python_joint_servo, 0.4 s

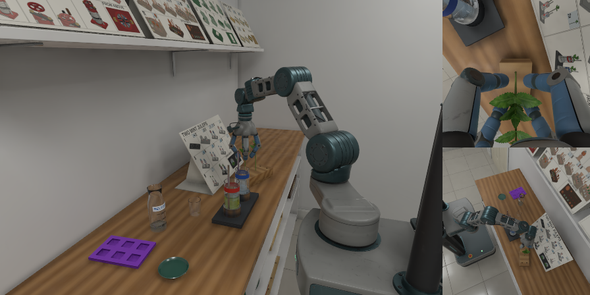R joints 73 -32 36 76 0 68 30, 455 -464 147, 0 0 -100, 32 -95 0, 37, tips 0 -29 157, 28 0 158, 0 28 158, -28 0 158. Torso joints 582. Base. Camera 148 696 564, 32 -90 -31, -94 -33 -2
arm.servo_j([1.277, -0.557, 0.630, 1.333, 0.001, 1.180, 0.519])
arm.gripper.move(0.037)
arm.move_thumb(0.000, -0.029, 0.157)
arm.move_index(0.028, 0.000, 0.158)
arm.move_middle(0.000, 0.028, 0.158)
arm.move_ring(-0.028, 0.000, 0.158)
torso.move(0.582)
base.move(0.000, 0.000, 0.000)

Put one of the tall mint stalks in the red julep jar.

arm.gripper.move(0.023)
arm.move_thumb(0.000, -0.021, 0.157)
arm.move_index(0.021, 0.000, 0.158)
arm.move_middle(0.000, 0.019, 0.158)
arm.move_ring(-0.021, 0.000, 0.158)
